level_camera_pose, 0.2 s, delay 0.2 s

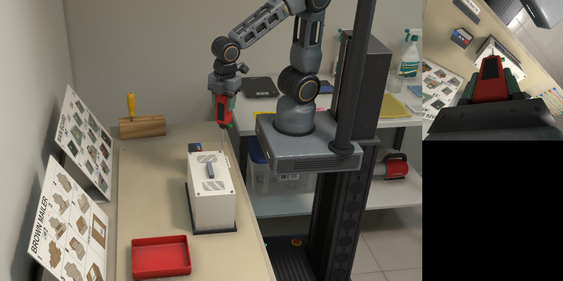R 55 773 1492, 0 100 -1, 86 0 -51, 42. Base. Camera 1920, 1 52 85, 100 -2 0
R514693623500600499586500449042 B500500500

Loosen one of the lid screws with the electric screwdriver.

R512694624500600499580499440032
